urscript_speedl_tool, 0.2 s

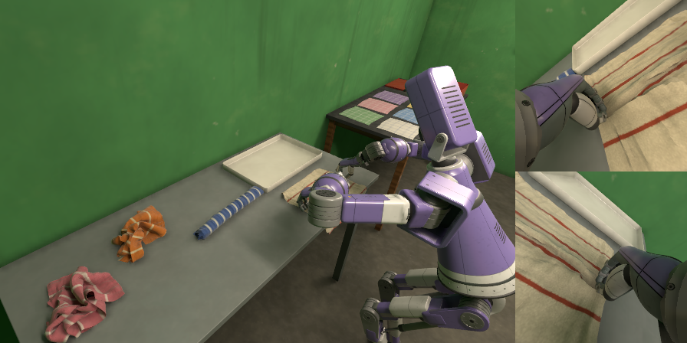R 462 849 1228, 0 100 0, -76 0 66, 0, tips 16 44 120, 21 57 123, 4 62 123, -13 61 122. L 259 849 1000, 0 100 1, 75 1 -66, 0, tips 16 -44 120, 21 -56 123, 4 -60 123, -12 -60 122. Base. Camera 1702, 3 56 83, 100 -5 0

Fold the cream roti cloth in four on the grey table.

speedl(in_tool([0.000, -0.004, 0.005, 0.00, 0.00, 0.00]), a=5) # right
rq_move(233) # right
set_thumb([-0.003, -0.041, 0.011]) # right
set_index([0.000, 0.025, 0.011]) # right
set_middle([0.000, 0.005, 0.007]) # right
set_ring([0.000, 0.009, 0.000]) # right
speedl(in_tool([0.001, -0.002, 0.003, 0.00, 0.00, 0.00]), a=5) # left
rq_move(237) # left
set_thumb([-0.005, 0.043, 0.016]) # left
set_index([0.000, -0.026, 0.011]) # left
set_middle([0.000, -0.007, 0.003]) # left
set_ring([0.000, -0.011, 0.000]) # left
set_base([0.000, 0.000, 0.00])
